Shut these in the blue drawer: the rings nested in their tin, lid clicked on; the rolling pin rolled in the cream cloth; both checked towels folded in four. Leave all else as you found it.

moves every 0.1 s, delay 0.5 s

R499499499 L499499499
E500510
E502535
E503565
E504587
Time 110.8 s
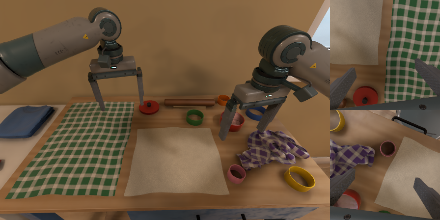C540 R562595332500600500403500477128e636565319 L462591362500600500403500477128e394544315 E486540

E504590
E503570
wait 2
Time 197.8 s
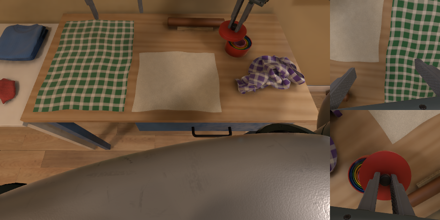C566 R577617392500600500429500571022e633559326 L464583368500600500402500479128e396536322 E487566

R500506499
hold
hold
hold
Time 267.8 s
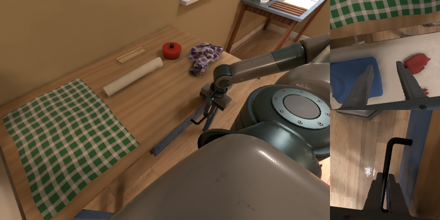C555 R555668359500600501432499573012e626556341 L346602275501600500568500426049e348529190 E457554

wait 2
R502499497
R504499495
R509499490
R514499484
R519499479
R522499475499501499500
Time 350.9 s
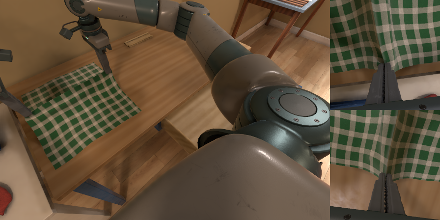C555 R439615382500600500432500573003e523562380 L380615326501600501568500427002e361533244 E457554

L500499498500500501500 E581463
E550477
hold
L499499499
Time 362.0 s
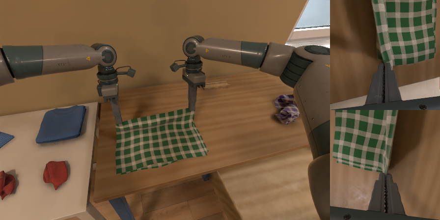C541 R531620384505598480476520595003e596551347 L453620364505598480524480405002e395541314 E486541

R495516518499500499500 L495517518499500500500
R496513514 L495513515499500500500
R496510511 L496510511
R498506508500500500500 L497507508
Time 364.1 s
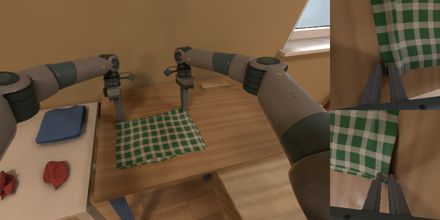C542 R527635402506597475476526594022e576560353 L448636382507597475524474406021e410555321 E486541

hold
R500498499
hold
hold
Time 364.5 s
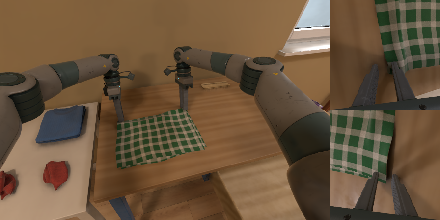C542 R526636404506596474476526594028e573560353 L448636384507596475524474407028e413556322 E486541

hold
hold
R500499498
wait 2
R500498498 L499498499
R499497499 L499497500
R499495500 L499494501
R498493502 L499490503
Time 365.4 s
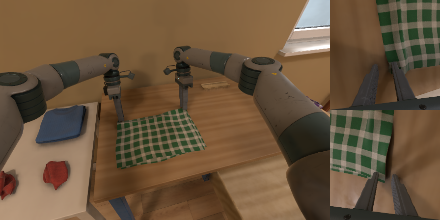C542 R526635405506596474476526594028e573560353 L448635385507596475524474406028e414556322 E486541

R498490503 L498486504
R498488504 L498482504
R498485504 L499477501
R497483504 L501473496
R496481503501504499500 L504471490501496501500
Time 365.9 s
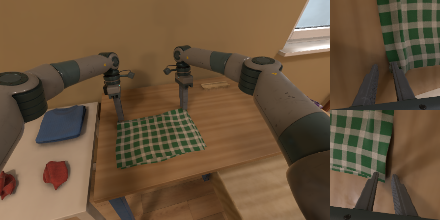C542 R526635405506596474476526594028e572560353 L447634385507596475524474406028e415555322 E486541

R494479500502508499503 L506471485501492502503
R493479498503513498500 L510475480501487502500e481476492
R492479496503517498500 L513479477502484503500e480477492
R490480494503519498500 L517485475502481503500
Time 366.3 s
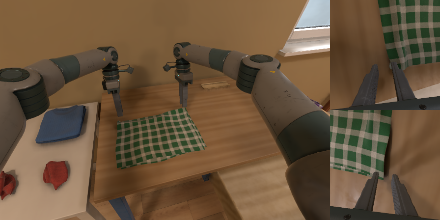C542 R525631407506596474476526594028e570558354 L447628386507596475524474407028e416552322 E486541

R488482493503520498500 L520489473502480503500
R486485491503520498500e503490498 L521493473501479502500
R484488490504520498503 L522495472501480502500
R482491489504520499500 L522496473501480502500
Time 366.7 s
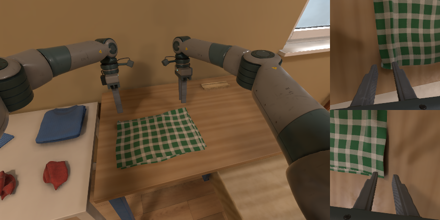C542 R523624407505597476488524596031e570554354 L450619382507597477535476410031e409544320 E486541

R481494488503520499500 L522496472502480503503
R481496488503520499500 L522497473502479503500
R480497489503520498500 L523497474502479503500
R480497489503520498500 L523499474501480502500
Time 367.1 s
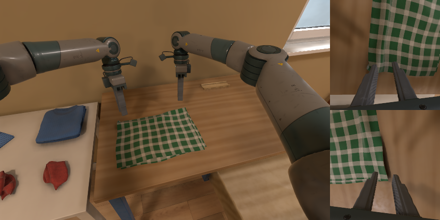C542 R519620405502598479511521597035e573551353 L457617374508598481556480419031e402538317 E486541

R480498489503521498500 L524499475501480502500
R481499488503521498500 L524500475502480503500
R481500488503520498500 L524501475502480503500
R481501488504520499500 L525502476502480503500
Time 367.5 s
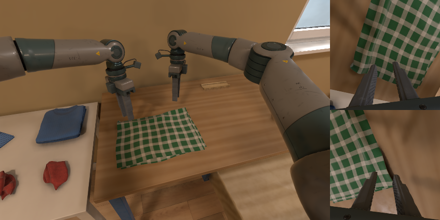C542 R513618402499598483533517593034e574549353 L464616365508599486573484434034e400534315 E486541

R481502488504520499503 L525504477502480503503
R481504489504520499500 L525505478502479503500e518487503
R481504489503520498500 L525505478502479503500e520486503
R481505489503520498500 L526506479502480503500e523488504
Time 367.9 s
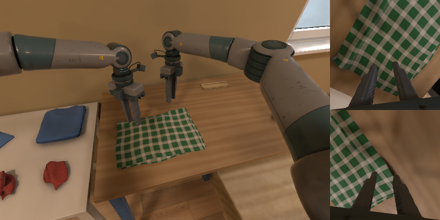C542 R508618399499599486552513585034e574548353 L471616358508599489585487450034e400530314 E486541

R482505489503520498500 L526507479502480503500e524489504
R482506489503520498500 L527508479502480502500e527491505
R483506489503520498500 L526508480501480502500e528490504
R483505489503520498500e488497501 L525507481501480503500e529490504
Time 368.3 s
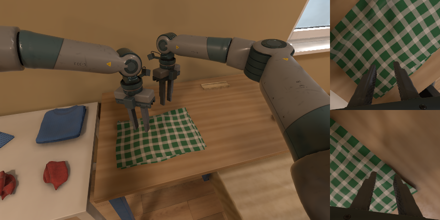C541 R501620396497600491572508569037e573548353 L480618351506600494596492473037e406524314 E486541

R484505490504519499500 L523507482502482503500
R486504491503517499500 L521506484502483503500
R488504492503514499503 L518506485502486502503
R489503493502511499500 L515505488501488501500
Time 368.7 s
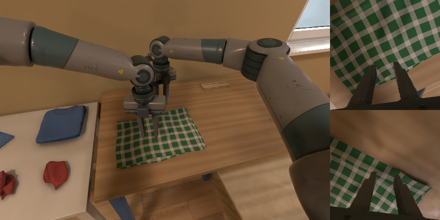C541 R496621393498600494584505554037e571547353 L488620345504600497600495492037e412520315 E486541

R491502494502509499500 L512504490501491501500
R493501495501507499500 L508502492500493501500
L505501494
R498500498 L503500496500498500500
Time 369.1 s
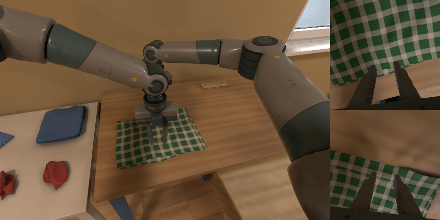C541 R490624390499600498594501534037e567546354 L496623339501600499599499515040e424516316 E486541

R499500498500501500500
hold
hold
hold
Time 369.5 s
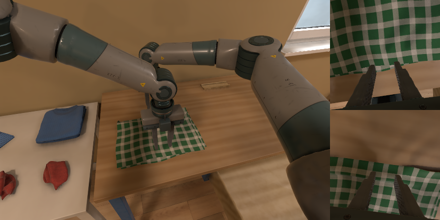C541 R488624389500600500597500525040e565546354 L499624337500600500597500523040e428515317 E486541

R500503499 L499503499
R500507499500500500505 L499508499500500500505
R499513498 L499513499
R499517498500500500508 L500517499500500500503
R499519498 L500519499
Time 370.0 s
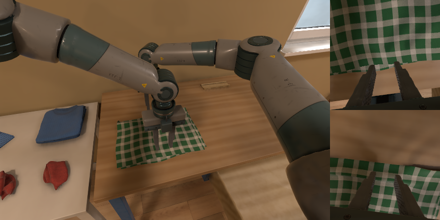C541 R488625388500600500597500525040e565546354 L500625336500600500597500524040e429515317 E486541

R499520498501500500510 L500520499
R499518498 L499518499
R499515498 L499515499
R499511498500500500500 L500512499
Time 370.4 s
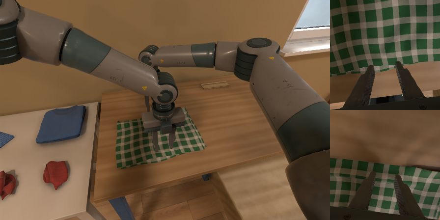C541 R488628388500600500597500524040e565548354 L500628336500600500597500524048e429517318 E486541

R500510498 L500510498501499500503
R500508498 L500508499
R500507499 L499507499
hold
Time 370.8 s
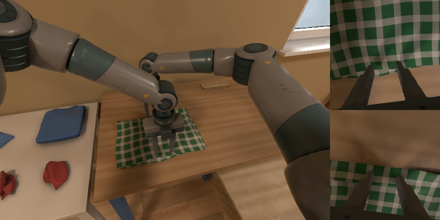C541 R488635388500600500597500525050e564551354 L500634336500600499597500524048e430521319 E486541

hold
L499501499500500500497
hold
hold
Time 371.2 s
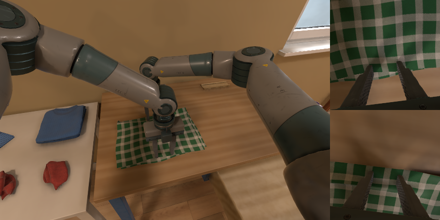C541 R488638388500600500597500525050e564553354 L500638336500600500597500525051e431523320 E486541

hold
hold
R500501499500500500495 L499501499500500500497
hold
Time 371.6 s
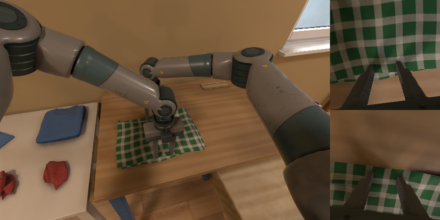C541 R488638388500600500597500525050e564554355 L500638337500600500597500525048e431523320 E486541

hold
hold
R500501499500500500496 L499501499500500500496
hold
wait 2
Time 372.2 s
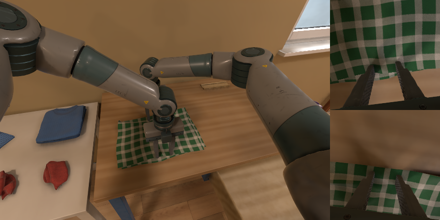C541 R488638388500600500597500524046e564554355 L500638337500600500597500525046e431523320 E486541

R500501499500500500495 L499501499500500500495
hold
hold
hold
R499501499500500500497 L499501499500500500496
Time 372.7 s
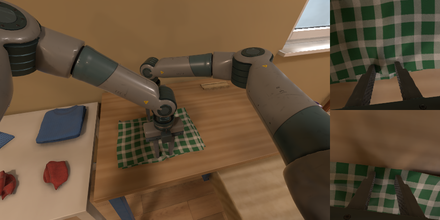C541 R488638388500600500597500524042e564554355 L500638337500600500597500525042e431523320 E486541

hold
hold
hold
R500501498500500500495 L499501498500500500496
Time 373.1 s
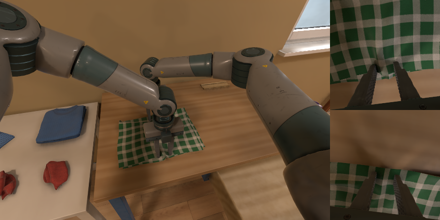C541 R488638388500600500597500524037e564554355 L500638337500600500597500525037e431523320 E486541

hold
hold
hold
R499501499500500500496 L499501499500500500496
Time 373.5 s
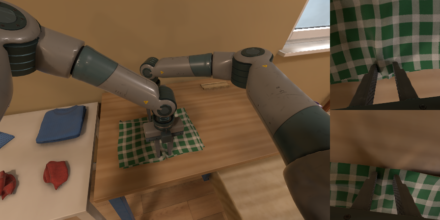C541 R488638388500600500597500524035e564554355 L500638337500600500597500525034e431523320 E486541

hold
R499501499500500500496 L499501499500500500496
hold
R500501498500500500495 L499501498500500500496
hold
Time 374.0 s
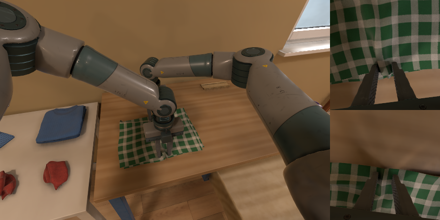C541 R488638388500600500597500524027e564554355 L500638337500600500597499525026e431523320 E486541

R500501499500500500496 L499501498500500500495
hold
R499501499500500500495 L499501499499500501496
hold
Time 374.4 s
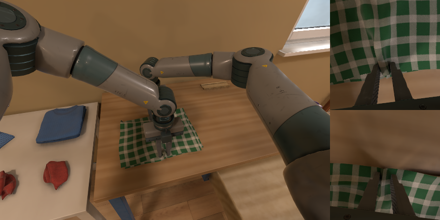C541 R488638388500600500597500524019e564554355 L500638337500600500597499525019e431523320 E486541

hold
L499501499500500500500
hold
R500501499500500500497 L499501499500500500495
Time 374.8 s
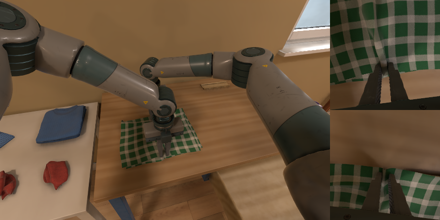C541 R488638388500600500597500524012e564554355 L500638337501600501597499525013e431523320 E486541

R500501499500500500497 L499501499500500500504
R500501499500500500497 L499501498500500500490
hold
hold
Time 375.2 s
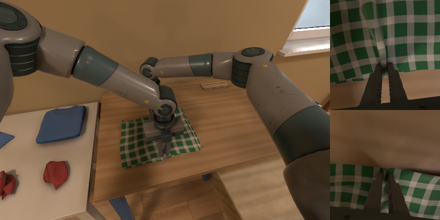C541 R488638388500600500597500524012e564554355 L500638337500600500597500525013e431523320 E486541

hold
hold
hold
hold
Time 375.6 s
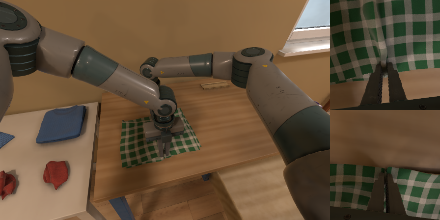C541 R488638388500600500597500524005e564554355 L500638337500600500597500525011e431523320 E486541

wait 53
R500497499 L499497499
R500493499 L499493499
R500487499 L500487499
R499480499 L500481498
R499476498 L500477498
R499475498 L499476498
R500476499 L499476498
R500477499 L499477499
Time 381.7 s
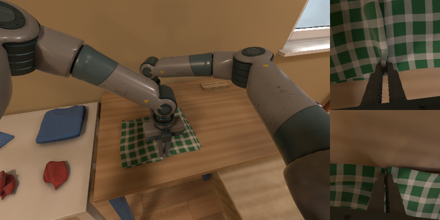C541 R488637388500600500597500524004e564553354 L500637336500600500597500525011e431523320 E486541

R500480499 L500480499
R499484499 L500484499
R499489499 L500489499
hold
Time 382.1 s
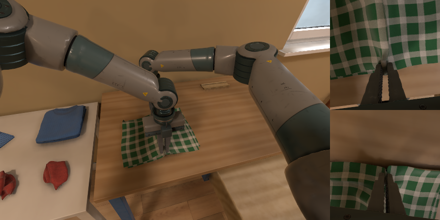C541 R488629388500600500597500524004e565549354 L500629336500600500597500525011e429518318 E486541

hold
hold
hold
R500498498 L499498499
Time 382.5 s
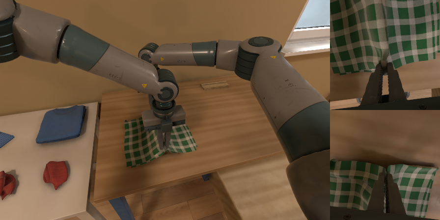C541 R488624388500600500597500524004e565546354 L500624336500600500597500525011e428515317 E486541

R500496498 L499497499
R500493499 L499494499
R499491499 L499491498
R499487499 L499487498
R499484499 L499484499e498492496
R499480499 L499481499
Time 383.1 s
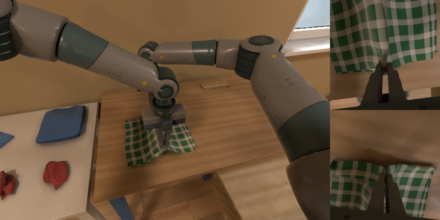C541 R488623388500600500597500524004e565546354 L500623336500600500597500525011e428514316 E486541

R499478499 L500478499
R499476499 L500476499
R499475499e496486498 L499476499
R499475499 L499475499
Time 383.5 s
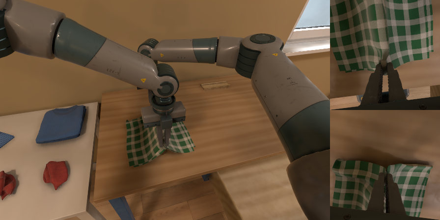C541 R488620388500600500597500524004e565544354 L500620336500600500597500525011e427512315 E486541

R499475500 L498475500
R498475500 L498475500
R498475501 L497475501
R499475502500502500500 L495475501500502500500
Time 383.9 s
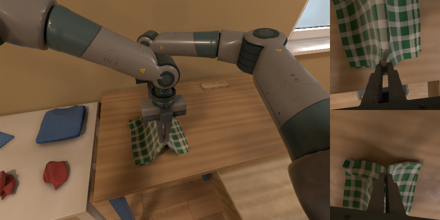C541 R487614388500600500597500524004e565541353 L500614336500600500597500525011e427509314 E486541

R500475503500504500500 L493476501500504500500
R500476504500506500500 L490476502500506500500
R501476505500507500500 L487477503500508500500
R501477507500509499500 L484478505500509500500
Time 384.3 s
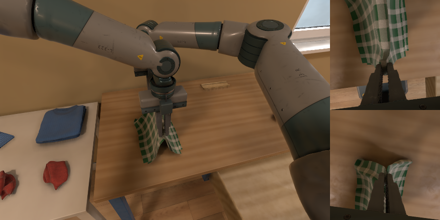C541 R487605389500600500597500524004e564535352 L499605337500600500597500525011e425505311 E486541

R500479509500510499500 L482479507500510500500
R498481512500511500500 L479481510500510500500
R498484513501511500500 L477484512500511500500
R497487515501511500500 L476487513500511500500
